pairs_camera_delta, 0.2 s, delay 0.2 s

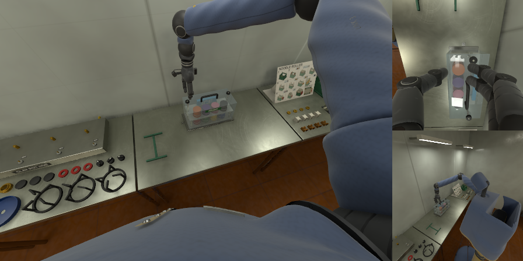R -45 -231 856, 0 57 82, -24 -80 56, 40, tips 0 -32 177, 15 31 178, -15 31 178. Base. Head -2 54. Camera 889, 0 -58 -81

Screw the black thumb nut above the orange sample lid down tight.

position x=+14 y=+21 z=-52 rotation rx=-0.6 ry=+0.1 rz=-0.1 thumb thumb_x=+0 thumb_y=+0 thumb_z=+0 index index_x=+0 index_y=+1 index_z=+0 middle middle_x=+0 middle_y=+0 middle_z=+0 | base forward=+0 left=+0 turn_left=+0.0 | head pan=-0.1 tilt=+0.0
